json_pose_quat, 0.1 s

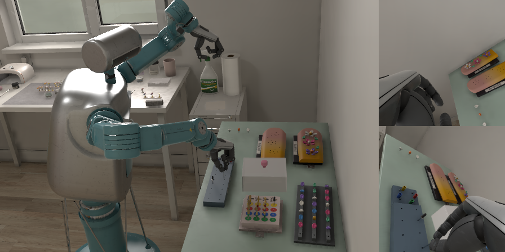R 497 -264 71, 5 3 -100, 88 47 6, 0, tips 15 37 124, 17 54 126, 7 43 69. L 515 83 336, 0 0 -100, -100 0 0, 7, tips 18 -31 106, 18 -63 108, 7 -43 74. Base. Camera 338 -1524 879, 4 89 -45, 99 -9 -9
{"right": {"position": [0.497, -0.264, 0.071], "rotation": [0.015, 0.515, 0.857, 0.025], "gripper": 0.000, "thumb": [0.015, 0.037, 0.124], "index": [0.017, 0.054, 0.126], "middle": [0.007, 0.043, 0.069]}, "left": {"position": [0.515, 0.083, 0.336], "rotation": [0.000, -0.706, 0.709, -0.001], "gripper": 0.007, "thumb": [0.018, -0.031, 0.106], "index": [0.018, -0.063, 0.108], "middle": [0.007, -0.043, 0.074]}, "base": [0.000, 0.000, 0.000]}

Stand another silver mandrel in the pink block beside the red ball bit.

{"right": {"position": [0.501, -0.270, 0.096], "thumb": [0.015, 0.040, 0.124], "index": [0.017, 0.050, 0.125], "middle": [0.006, 0.043, 0.069]}, "left": {"thumb": [0.017, -0.030, 0.106], "middle": [0.007, -0.043, 0.073]}}
